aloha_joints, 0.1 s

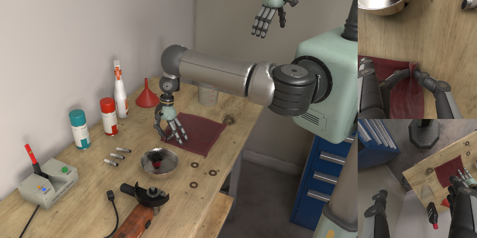R joints 153 29 -120 112 -76 51 75, 431 -155 1339, 0 0 -100, 0 100 0, 126, tips 0 -75 145, 23 74 147, 0 74 147, -23 74 147. L joints 91 21 -124 68 -72 9 -17, 589 266 917, -10 22 -97, 90 43 1, 2, tips 0 0 142, 23 -95 136, 0 -19 144, -23 -98 133. Torso joints 850. Camera -301 899 1780, 63 -51 -58, -63 -78 0
[1.590, 0.363, -2.164, 1.183, -1.258, 0.154, -0.292, 0.02, 0.000, 0.000, 0.142, 0.023, -0.095, 0.136, 0.000, -0.019, 0.144, -0.023, -0.098, 0.133, 2.677, 0.510, -2.092, 1.962, -1.324, 0.895, 1.308, 1.00, 0.000, -0.075, 0.145, 0.023, 0.074, 0.147, 0.000, 0.074, 0.147, -0.023, 0.074, 0.147, 0.850]

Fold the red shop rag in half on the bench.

[1.585, 0.362, -2.166, 1.182, -1.253, 0.150, -0.291, 0.00, 0.000, -0.015, 0.133, 0.023, -0.091, 0.139, 0.000, 0.006, 0.133, -0.023, -0.092, 0.138, 2.677, 0.509, -2.093, 1.961, -1.324, 0.895, 1.307, 1.00, 0.000, -0.075, 0.145, 0.023, 0.074, 0.147, 0.000, 0.074, 0.147, -0.023, 0.074, 0.147, 0.849]
